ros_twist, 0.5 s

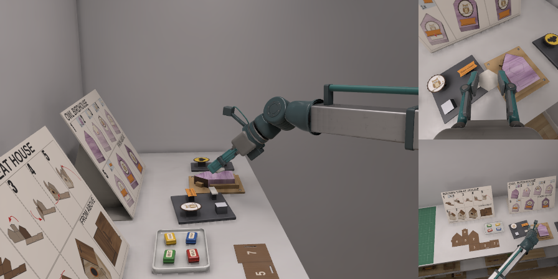R 802 713 93, 33 67 -66, 90 -44 0, 40. Camera -326 796 442, 97 -5 -24, -6 -100 0

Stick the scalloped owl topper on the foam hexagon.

twist: {linear: {x: 0.131, y: 0.001, z: -0.019}, angular: {x: 0.00, y: 0.00, z: -0.08}}
gripper: {position: 0.040}
